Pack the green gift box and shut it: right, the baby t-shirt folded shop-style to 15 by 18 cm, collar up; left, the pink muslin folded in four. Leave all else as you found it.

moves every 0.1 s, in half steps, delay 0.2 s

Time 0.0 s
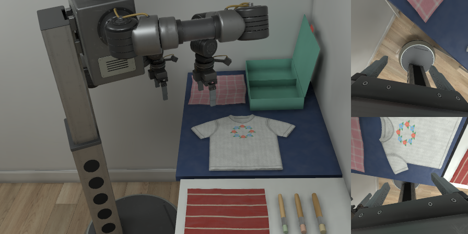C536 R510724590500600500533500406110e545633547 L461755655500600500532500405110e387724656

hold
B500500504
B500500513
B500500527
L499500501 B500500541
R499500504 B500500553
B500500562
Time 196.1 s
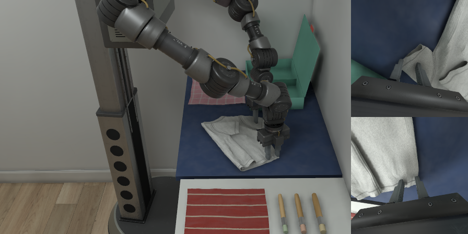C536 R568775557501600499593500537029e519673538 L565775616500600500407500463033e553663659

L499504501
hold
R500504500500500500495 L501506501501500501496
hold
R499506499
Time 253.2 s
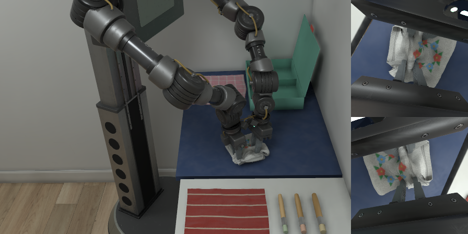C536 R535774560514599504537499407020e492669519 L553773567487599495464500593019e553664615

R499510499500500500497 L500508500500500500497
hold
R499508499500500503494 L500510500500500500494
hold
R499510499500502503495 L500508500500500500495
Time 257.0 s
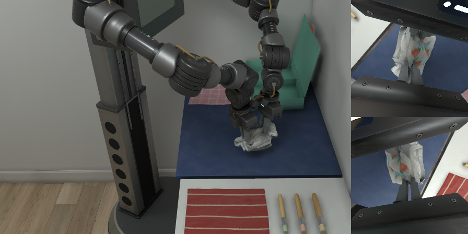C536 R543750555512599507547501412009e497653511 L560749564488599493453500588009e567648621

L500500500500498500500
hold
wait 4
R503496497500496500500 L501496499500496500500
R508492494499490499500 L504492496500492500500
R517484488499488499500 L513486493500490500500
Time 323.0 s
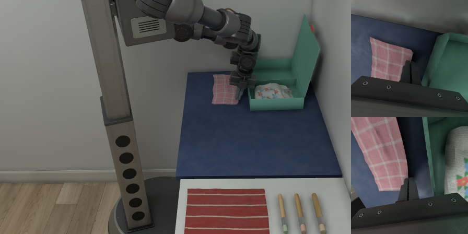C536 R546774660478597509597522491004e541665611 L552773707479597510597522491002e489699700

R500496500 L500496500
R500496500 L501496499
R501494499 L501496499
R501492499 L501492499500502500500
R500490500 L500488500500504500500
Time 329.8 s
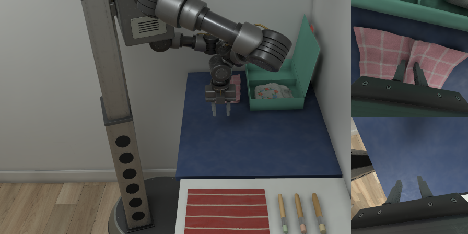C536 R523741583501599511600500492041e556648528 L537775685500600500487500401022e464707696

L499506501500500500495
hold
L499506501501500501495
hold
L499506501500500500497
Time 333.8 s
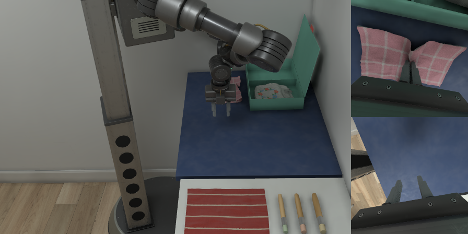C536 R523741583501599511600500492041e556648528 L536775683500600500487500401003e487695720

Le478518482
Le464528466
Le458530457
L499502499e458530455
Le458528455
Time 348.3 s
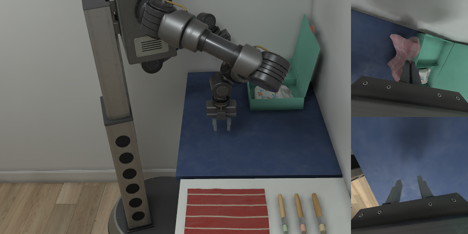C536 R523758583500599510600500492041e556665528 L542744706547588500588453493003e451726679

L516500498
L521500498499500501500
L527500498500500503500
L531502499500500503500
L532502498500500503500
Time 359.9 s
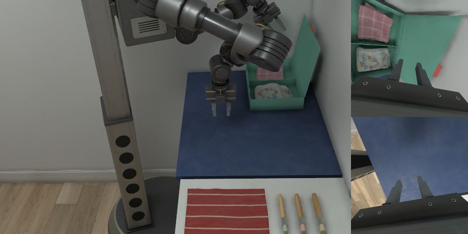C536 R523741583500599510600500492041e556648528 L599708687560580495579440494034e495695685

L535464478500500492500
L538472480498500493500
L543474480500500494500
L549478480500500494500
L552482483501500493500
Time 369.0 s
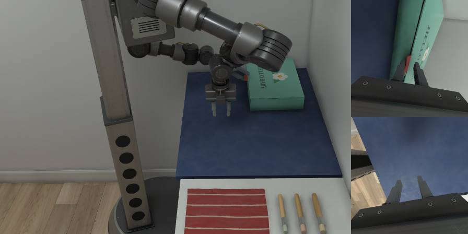C536 R523741583500599510600500492041e556648528 L560759682583555493555416496023e440709688

L499510501501500499500
L499510501
L499510499
hold
L500502500
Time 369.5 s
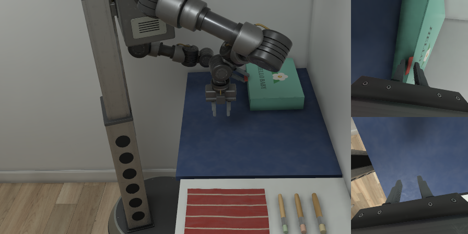C536 R523741583500599510600500492041e556648528 L560761682584554494554416495023e440709688

hold
hold
R500500500500500500508 L494500500499500501503
R500500500500500500516 L489500500500500503508
L479500502502500504500e482498508
R500500500500500500524 L470500502500500506507
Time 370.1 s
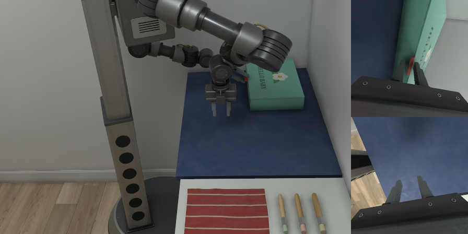C536 R523741583500599510600500492041e556648528 L560762682583555493555416496024e440709688

L465498503500500506500
R500500500500500500508 L462496503500500508507
L462494503500500511500
R500500500500500500507 L462494503502500516508
L463488501501500520500
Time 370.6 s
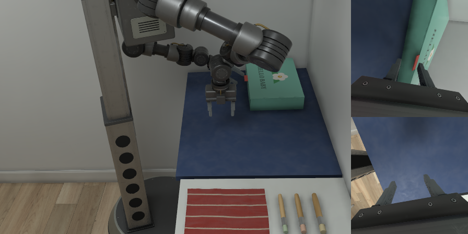C536 R523741583500599510600500492073e556648528 L552761682580560494560420495044e433708689

L463482501501500523507
L465472503502500524500
L466466501502500524507
L466458501501500525500
L467454500501500525507
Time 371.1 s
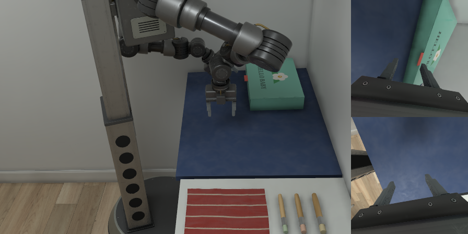C536 R523741583500599510600500492080e556648528 L542756683568574495573432494065e428708689

L469446501501500525500e512502511
L470440500502500524505e521506536
L476440499501500523500e533506564
L480448498501500520500e542504578
R499498501 L486462503500500514500e536500561
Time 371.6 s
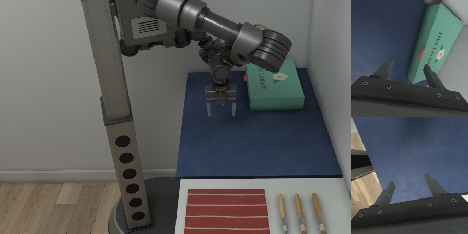C536 R523741583500599511600500492080e556648528 L534743683550586496586450493078e429708691

L490476499500500508500e525498532
L496488499e512500514
L499496499501500501503e504500504
Le503500497
hold
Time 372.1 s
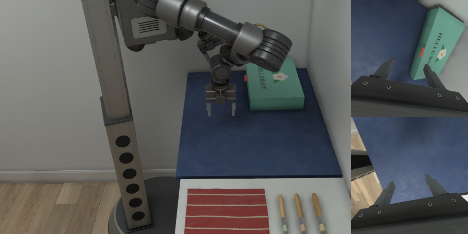C536 R523741583500599510600500492080e556648528 L531736683542591497590458493078e436708704

hold
hold
hold
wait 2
R500500500
hold
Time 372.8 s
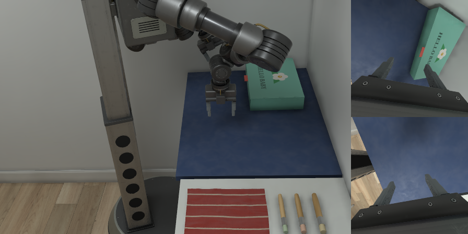C536 R523740583500599511600500492080e556648528 L531736683542591497590458493081e436708704

hold
hold
hold
hold
hold
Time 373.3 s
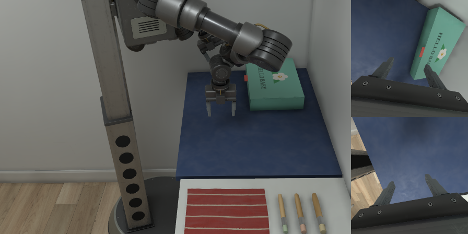C536 R523741583500599510600500492080e556648528 L531736683542591497590458493081e436708704

hold
hold
hold
hold
hold
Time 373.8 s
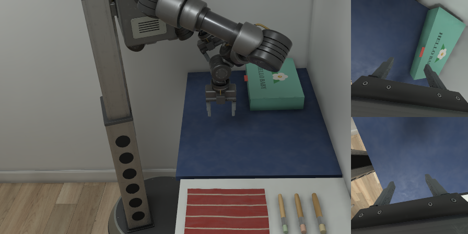C536 R523741583500599510600500492080e556648528 L531736683542591497590458493081e436708704

done
